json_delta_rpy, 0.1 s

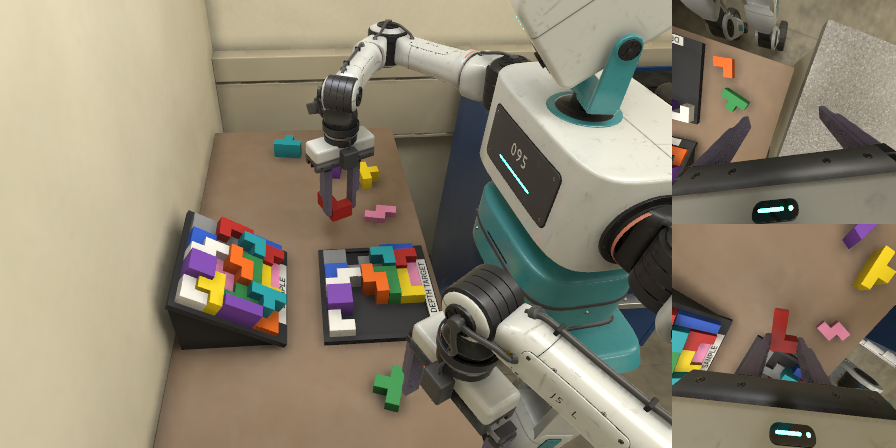R 373 -240 96, 0 0 -100, -95 -32 0, 47. L 329 282 138, 0 0 -100, -34 94 0, 128. Base. Camera 526 560 778, -13 -73 -67, -99 17 1

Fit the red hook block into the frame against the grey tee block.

{"right": {"position": {"x": -1.2, "y": 6.1, "z": 0.7}, "rotation": {"roll": -0.1, "pitch": 0.0, "yaw": -7.8}, "grip": 0.30}}
